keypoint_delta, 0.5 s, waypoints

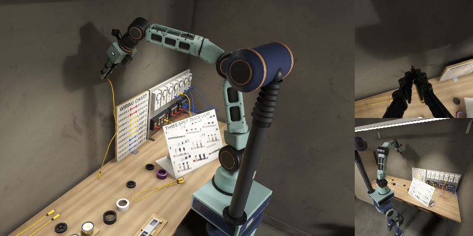R -268 434 1135, -53 78 33, 53 0 85, 10. Base. Camera 1036, 5 48 88, 99 -10 0

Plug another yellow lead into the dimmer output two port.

R501460499504500506492500488 B500500500
